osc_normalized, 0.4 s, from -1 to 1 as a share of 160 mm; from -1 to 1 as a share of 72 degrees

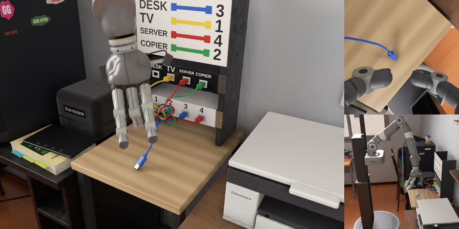R 482 -286 140, 3 -17 -98, -80 -60 8, 23, tips 0 -25 158, 30 125 157, 0 22 160, -30 123 159. Camera -58 -725 495, 76 49 -44, 54 -84 0

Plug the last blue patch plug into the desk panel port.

[0.002, 0.046, -0.162, -0.039, -0.054, 0.251, 0.69, 0.000, 0.000, 0.000, 0.000, 0.000, 0.000, 0.000, 0.000, 0.000, 0.000, 0.000, 0.000]
